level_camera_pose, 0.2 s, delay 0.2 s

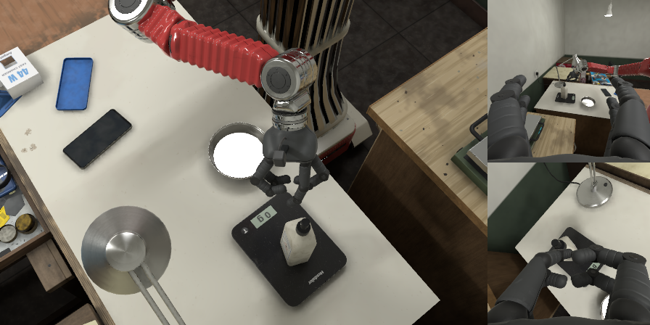R 95 826 321, 6 79 -61, -96 22 18, 0, tips 0 0 147, 18 12 108, -18 11 109, -18 -11 108. L 547 524 757, -71 7 -70, -70 0 71, 126, tips 18 74 147, 18 -74 147, -18 -74 147, -18 74 147. Camera 1063, 1 90 43, 100 -1 0
R524707330506579439404522518000t500500500i500500500m500500500r500500500 L637631439429507430430500571126t500500500i500500500m500500500r500500500

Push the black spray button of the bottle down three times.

R530704330506578438406526524000
